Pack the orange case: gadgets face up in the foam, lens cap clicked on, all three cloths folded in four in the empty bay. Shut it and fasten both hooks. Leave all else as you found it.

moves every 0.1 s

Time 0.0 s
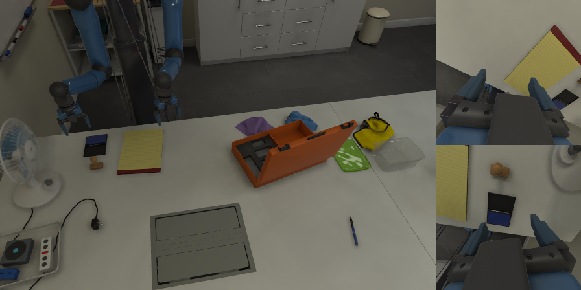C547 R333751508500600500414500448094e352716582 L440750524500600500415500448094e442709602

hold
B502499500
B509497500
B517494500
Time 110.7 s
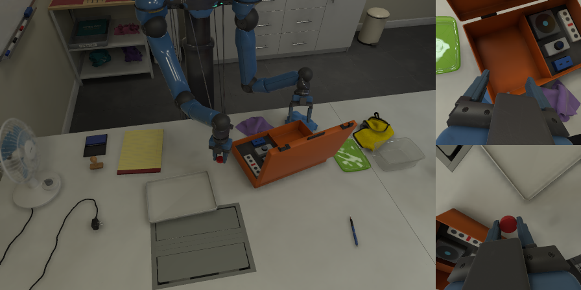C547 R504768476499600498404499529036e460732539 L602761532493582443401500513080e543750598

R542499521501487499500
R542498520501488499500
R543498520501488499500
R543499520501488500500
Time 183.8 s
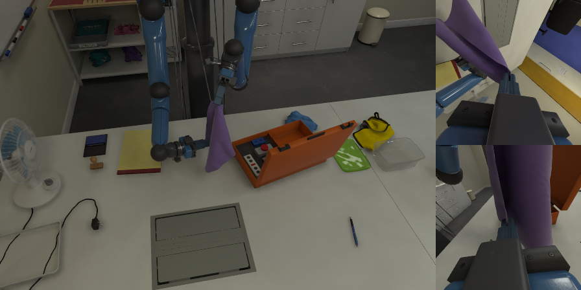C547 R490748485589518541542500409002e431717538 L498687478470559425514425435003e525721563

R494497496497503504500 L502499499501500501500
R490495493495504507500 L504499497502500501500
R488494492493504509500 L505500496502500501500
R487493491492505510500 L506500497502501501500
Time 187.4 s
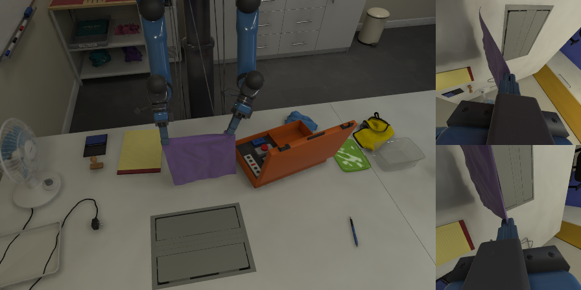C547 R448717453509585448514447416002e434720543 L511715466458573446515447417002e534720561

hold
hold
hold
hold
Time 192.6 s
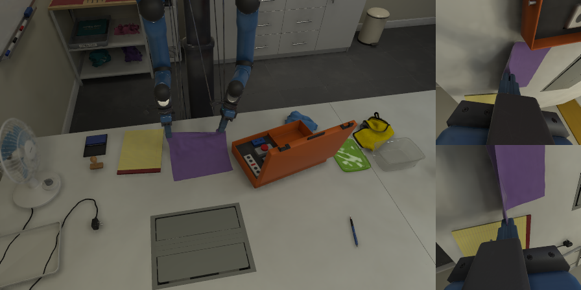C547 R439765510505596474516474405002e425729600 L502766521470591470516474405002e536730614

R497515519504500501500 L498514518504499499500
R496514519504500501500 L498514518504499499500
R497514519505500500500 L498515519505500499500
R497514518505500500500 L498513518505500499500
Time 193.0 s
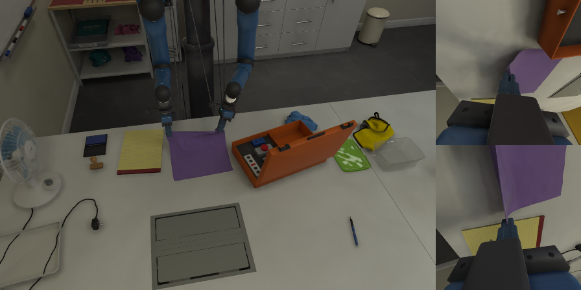C547 R438771518504598480517480404002e424728606 L501773529471593476517480404002e537729619

R497512515504500501500 L499511515504499499500
R498509511 L499508511
R499504506 L500504506502500499500
L501501502501500499500
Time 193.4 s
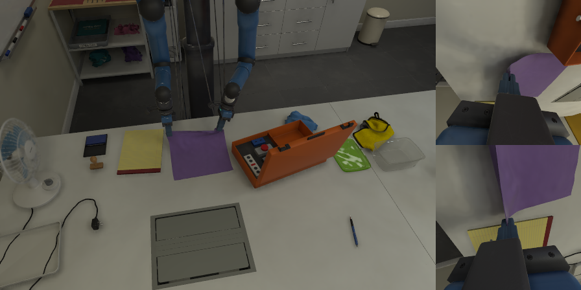C547 R437774521503598482517482403002e423727610 L500775532472593478517483403002e539728622

hold
hold
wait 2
R501499497502500500500 L502498497502500500500
R502497492503500500500 L503496493503500501500
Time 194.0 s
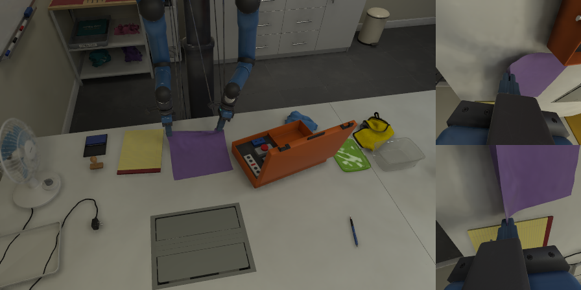C547 R437773521503599483517483403002e423727609 L500775532472594479517483403002e538729621

R502494487505500500500 L504493489504500501500
R503493484506501501500 L504492485505500502500
R504492482506501501500 L505491484506500502500
R504493481506500501500 L506492484506500502500
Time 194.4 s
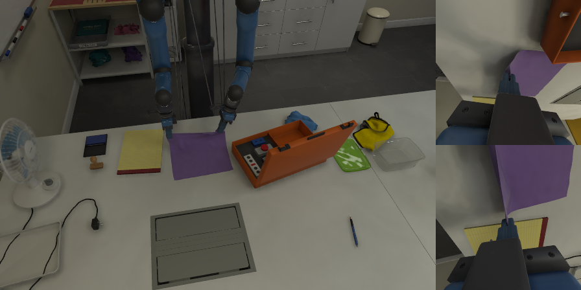C547 R439770514502600490517490402002e425730597 L502772526468594485517490402002e535730612

R504496481506499501500 L505494484505500501500
R504499482506499501500 L506497483504499501500
R504501481506499501500 L506500482504499501500
R505503481505499501500 L506502482504499500500
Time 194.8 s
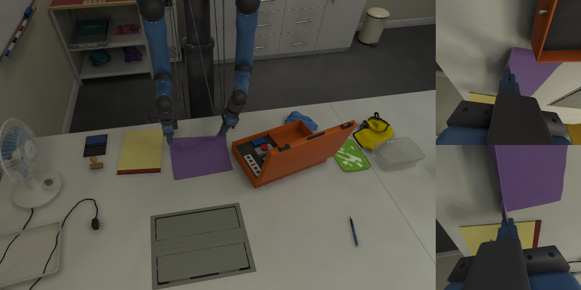C547 R441770505500600499518499402002e428730582 L504771518466594491518497402003e533730602

R505504480505499501500 L506502482504499499500
R504504480506499501500 L506502482504499500500
R504503481506499500500 L506502483504499500500
R505504481505499500500 L506502483503498500500
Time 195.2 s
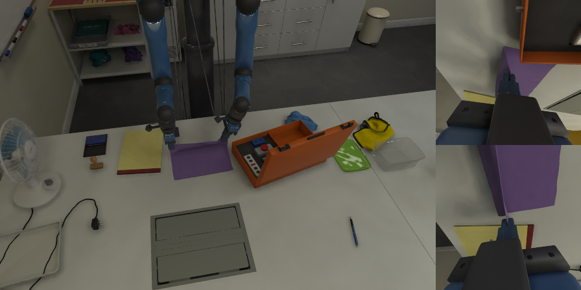C547 R443772497499600507520507402002e430729570 L506772511466594496519503402003e533730592

R504506482505499501500 L506504483503498499500
R504508482505499501500 L506506483504499499500
R504509482505500501500 L506507484504500499500
R503510483505500501500 L506508484503500498500
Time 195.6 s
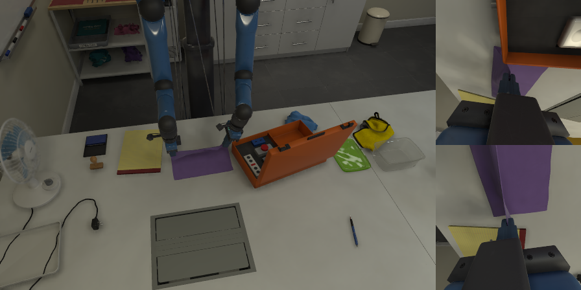C547 R445775489498599515521515403002e432726558 L508775503466594501521508403003e532728582

R503510483504499500500 L505508484503499498500
R504510483504499500500 L505508484503499498500
R503511483505500501500 L506508484503499498500
R503511483505500501500 L505508485503500497500
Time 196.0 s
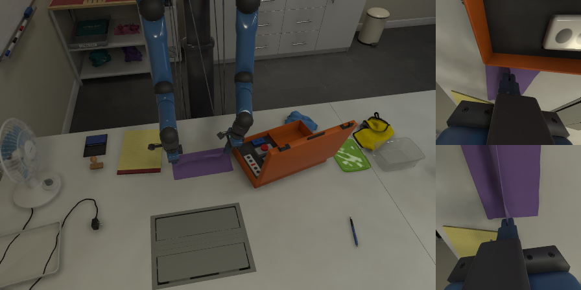C547 R447780481496598522521522405002e434722547 L510779496468595505522512403003e532725573

R503513485504499501500 L505510486503500497500
R503515486504499500500 L505513487502499496500
R503516487504499500500 L505513488501499496500
R502515488503499500500 L504513489501500496500
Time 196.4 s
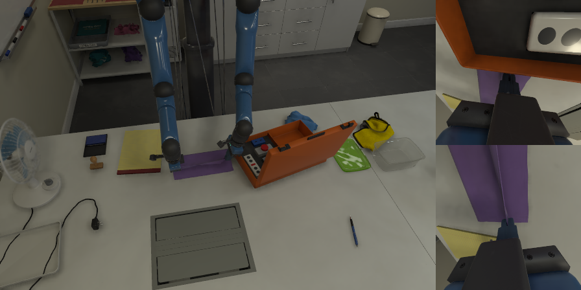C547 R449786475495596528523528407002e437715535 L511784490472596507523514404003e532722566

R501512490502500501500 L504511491501500496500
R501509493502500501500 L503507494
L502503497500500498500
hold
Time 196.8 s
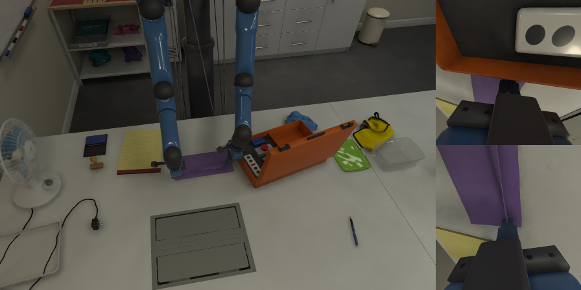C547 R449790471494595531523531408002e438709528 L512788487475596508524514404003e531720562

R499500501
hold
L502500500
R499500500501500500510 L502500500500500500510
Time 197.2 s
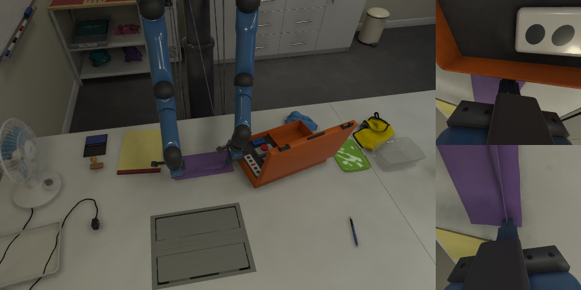C547 R449790471495595530523531408002e438709528 L512788487475597508524514404003e531720562

R499500500501500500507 L502499500500500500507
hold
hold
hold
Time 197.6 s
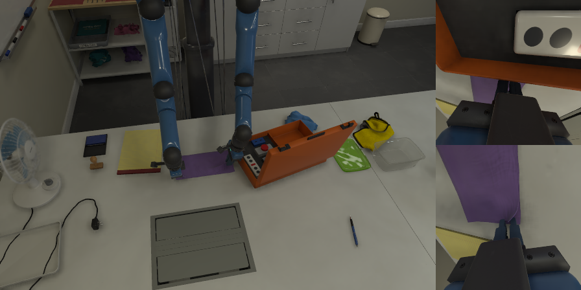C547 R449790471494595531523531408008e438709527 L512788487475597508524514404009e531720562

L499500500500500499497
hold
L500499500500500500506
hold
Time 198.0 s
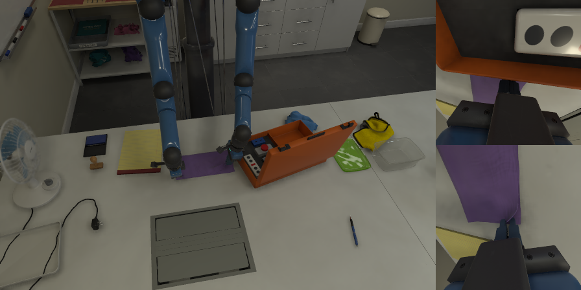C547 R449790471494595531523531408008e438709527 L512788487476597508524514404003e531720562

hold
hold
hold
R500500501500500500509 L500500500500500500509
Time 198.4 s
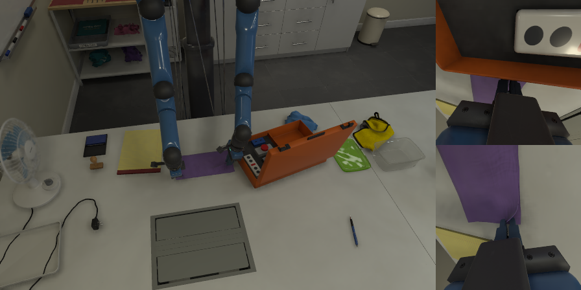C547 R449790471494595531523531408008e438709527 L512788487476597508524514404008e531720562

hold
hold
hold
R500499500500500500508 L500500501500500500508
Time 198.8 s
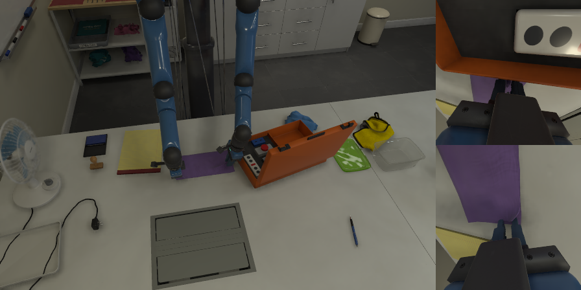C547 R449790471494595531523531408017e438709528 L512788487476597508524514404017e531720562

hold
R500499499499500500504 L500498500500500500503
R500495499497501499500 L500494498
R501490498495503499503 L500489496499500499500
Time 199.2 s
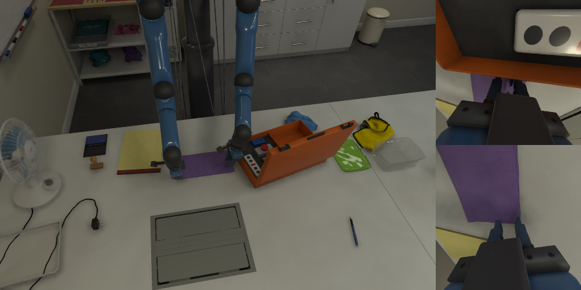C547 R449789471495596529523529407029e438710529 L512787487476597508524514404028e531720561

R501484496492505500500 L500483494498500498500
R500481496491507500500 L500479494497501498503
R500485498493510500500 L501481497498502499500
R500491500496513501500 L501486500498503499500
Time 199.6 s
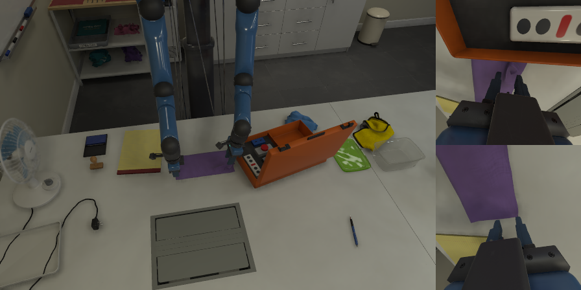C547 R450782470498598518512518402032e436716537 L512779485478598505523510403031e531720561

R500495502497515502500 L502489501498504499500
R500497502498515501503 L502490502498504499500
R499497503499516501500 L502490502498504499500
R499497503499516501500 L502491503498505499500
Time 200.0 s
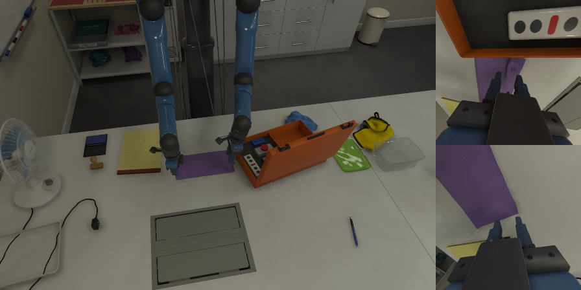C547 R449781470500599515488515402032e435718540 L513774485480598503517506402031e531721563

R500497503498516501500 L502491503499505499500
R500497503498516501500 L502490503499504499500
R499497503499516501500 L502490503498504499500
R499497502499516501500 L502491503498504499503
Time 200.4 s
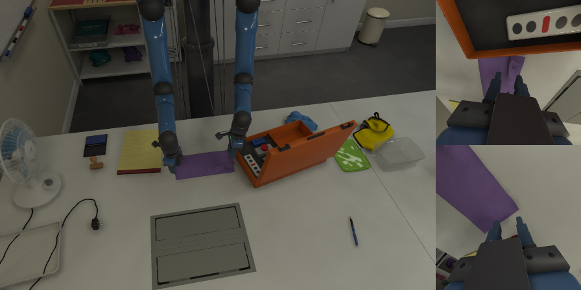C547 R449780472501599512467512406035e434720543 L514771486482598502511504401031e531722565

R499497502498515501500 L502490503498504499500
R499497503498515502503 L502490502498505499500
R500498503499516502500 L502491502498505499500
R500497502499516501500 L502491503498504499500
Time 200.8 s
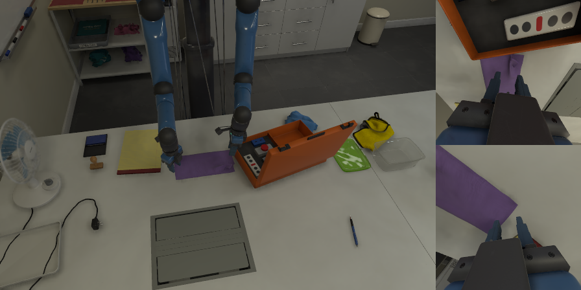C547 R449778473502600509442509419035e434721546 L515766488483599500503500400034e531722566

R499497502498516501500 L502490503498504499500
R499497503498516501500 L502490503499504499500
R500497503498516501500 L502490503499504499500
R499497502498516501500 L502490502498505499500
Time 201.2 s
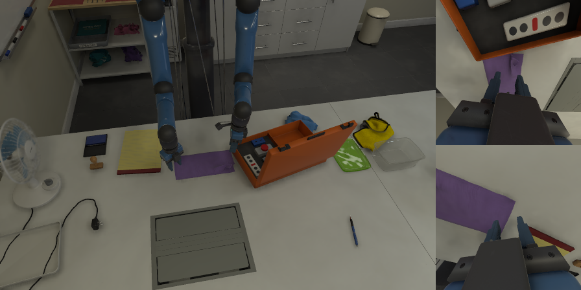C547 R449777474502600506424506435038e434723549 L516762489485599498497498400034e531723567

R499497503499515501500 L502491502498505499500
R499497503499515501500 L502491503498504499500
R499497502498516501500 L502490503498504499500
R499497502498516501503 L502490502498504499503
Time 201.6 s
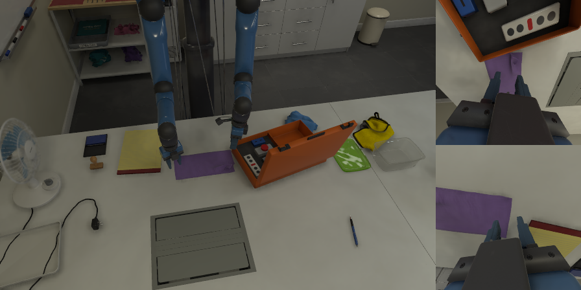C547 R448776475502600503410503456038e433724551 L517757490486599496490494401034e531723568

R499497503498516501500 L502491503498504499500
R499498503499515501500 L502491503498504499500
R499498502499512501500 L501493502499503499500
R500498501499508501503 L501495501500503499500
